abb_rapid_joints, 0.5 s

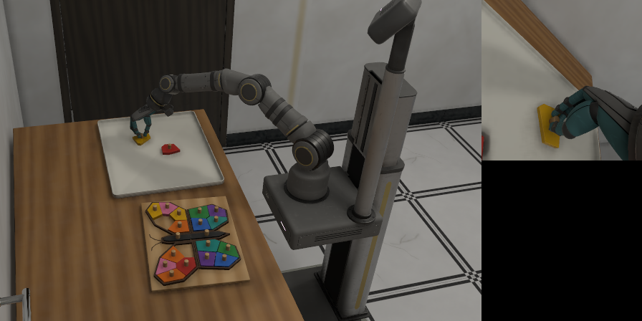R joints 55 55 17 56 15 42 -49, 533 -391 830, 0 0 -100, 99 -14 0, 7, tips 13 26 105, 21 46 106, 5 45 105. Torso joints 445. Base. Camera 803 1427 2053, -27 -76 -59, -95 29 6
MoveAbsJ [55.0,55.0,16.5,55.9,14.6,42.1,-49.0], vmax, fine, tool0;
g_MoveTo 6.6;
Set_thumb [12.5,25.9,104.8];
Set_index [20.6,45.6,106.3];
Set_middle [5.4,44.6,105.1];
Set_torso [444.9];
Set_base [0.0,0.0,0.0];

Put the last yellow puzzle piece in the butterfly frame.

MoveAbsJ [52.5,45.9,13.8,62.5,14.0,41.5,-40.7], vmax, fine, tool0;
g_MoveTo 0.0;
Set_thumb [13.7,32.0,103.1];
Set_index [19.6,44.6,104.3];
Set_middle [5.5,43.5,105.0];
